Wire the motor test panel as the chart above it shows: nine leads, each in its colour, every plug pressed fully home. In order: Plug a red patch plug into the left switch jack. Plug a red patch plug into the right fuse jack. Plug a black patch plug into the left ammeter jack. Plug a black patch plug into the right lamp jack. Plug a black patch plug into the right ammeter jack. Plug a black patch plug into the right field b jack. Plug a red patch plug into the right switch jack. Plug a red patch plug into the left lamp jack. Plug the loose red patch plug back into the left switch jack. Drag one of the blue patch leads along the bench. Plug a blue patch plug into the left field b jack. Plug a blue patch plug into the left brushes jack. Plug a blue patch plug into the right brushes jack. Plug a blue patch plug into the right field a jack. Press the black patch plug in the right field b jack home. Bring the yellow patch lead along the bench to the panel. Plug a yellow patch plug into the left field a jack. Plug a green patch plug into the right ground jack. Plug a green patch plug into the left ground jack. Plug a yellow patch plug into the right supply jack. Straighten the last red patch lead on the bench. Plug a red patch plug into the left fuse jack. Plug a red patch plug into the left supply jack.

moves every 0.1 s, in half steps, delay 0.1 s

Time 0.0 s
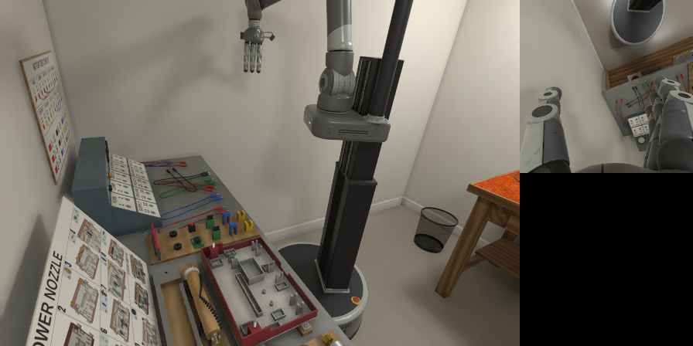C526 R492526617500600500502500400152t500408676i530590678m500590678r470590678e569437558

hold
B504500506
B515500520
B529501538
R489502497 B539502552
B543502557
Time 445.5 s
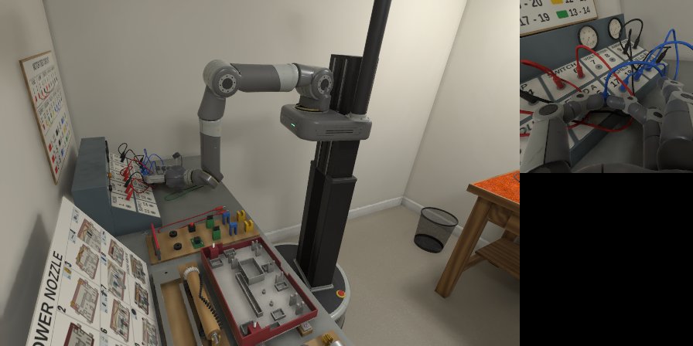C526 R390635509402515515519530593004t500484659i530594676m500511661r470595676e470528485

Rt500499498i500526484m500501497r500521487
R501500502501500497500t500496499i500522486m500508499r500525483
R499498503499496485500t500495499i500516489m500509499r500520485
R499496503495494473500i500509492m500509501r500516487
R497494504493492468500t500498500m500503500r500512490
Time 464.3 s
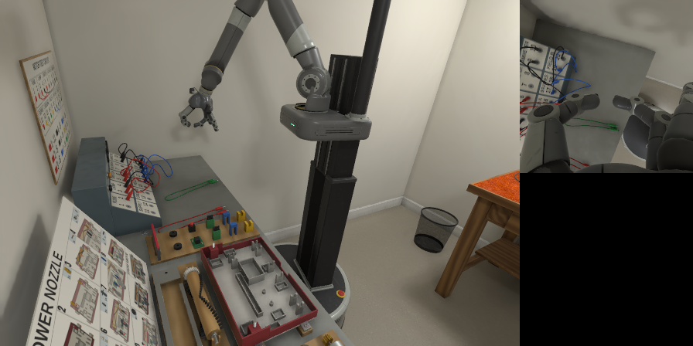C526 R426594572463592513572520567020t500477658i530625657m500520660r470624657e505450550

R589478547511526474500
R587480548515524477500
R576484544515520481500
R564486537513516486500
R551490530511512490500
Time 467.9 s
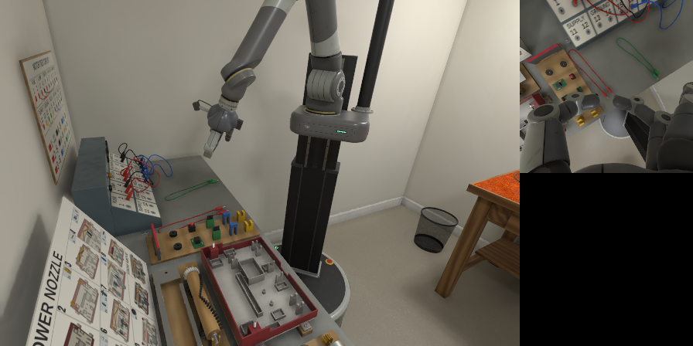C526 R465587467467594511508491599020t500477658i530625657m500520660r470624657e539443490

B500500579
B500500577
B500500574
B500500571
B500500568
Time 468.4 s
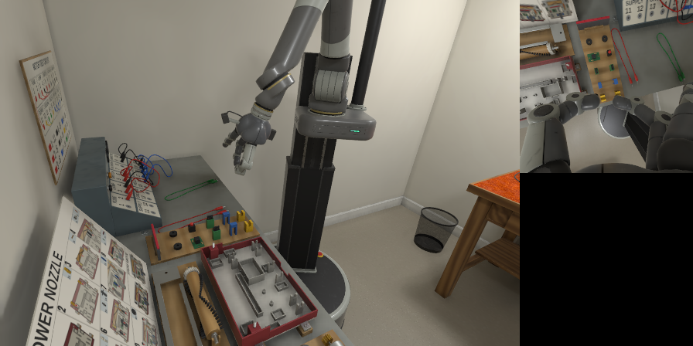C526 R491587439465594501478491597020t500477658i530625657m500520660r470624657e554443483

B500500565
B500500560
B500500555
B500500551
R498500501 B500500546
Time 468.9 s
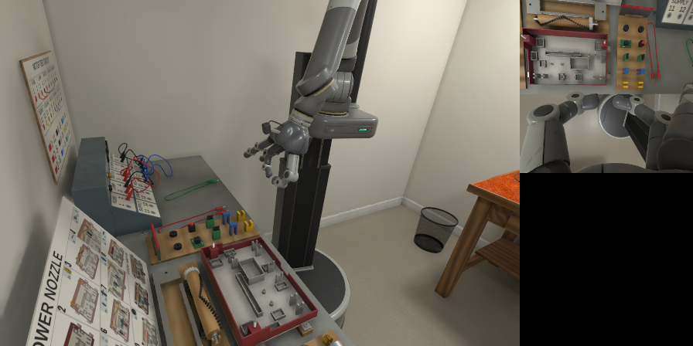C526 R516587423466594492455491589020t500477658i530625657m500520660r470624657e567443480

B500500541
B500500535
B500500529
B500500524
B500500518
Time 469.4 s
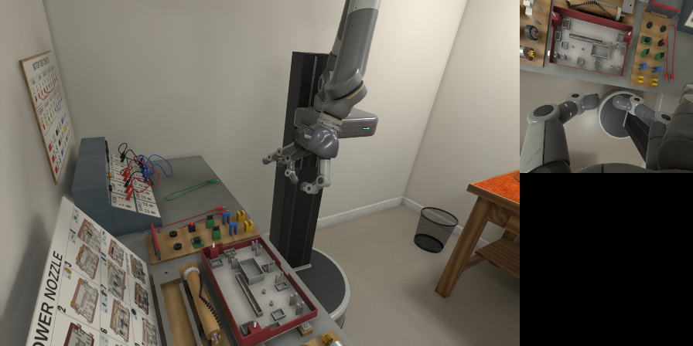C526 R534587416467594487442491581020t500477658i530625657m500520660r470624657e575443481

R498500501 B500500511
B500500505
hold
hold
hold
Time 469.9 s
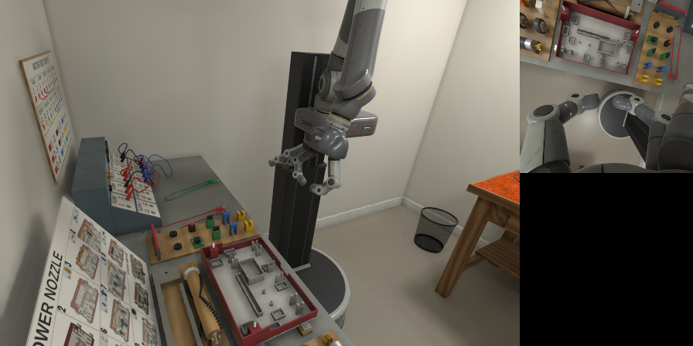C526 R538587415468594486439491579020t500477658i530625657m500520660r470624657e577443481

B502500500
B507500500
B513500501
B518500501
B524500501
